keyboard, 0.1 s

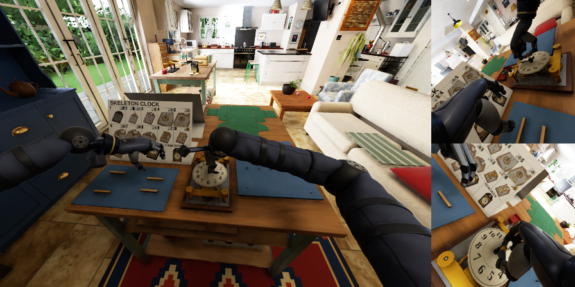R -22 407 391, 0 100 0, -26 0 97, 2, tips 18 34 106, 18 57 108, 7 45 63, -10 43 56, -22 41 51. L -239 383 397, 20 97 17, -74 26 -62, 60, tips 15 -9 124, 24 -84 125, 6 -84 125, -10 -40 66, -22 -39 59. Base. Camera 512, 0 60 80, 100 0 0

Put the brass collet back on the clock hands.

R> f2 x2 L> x1
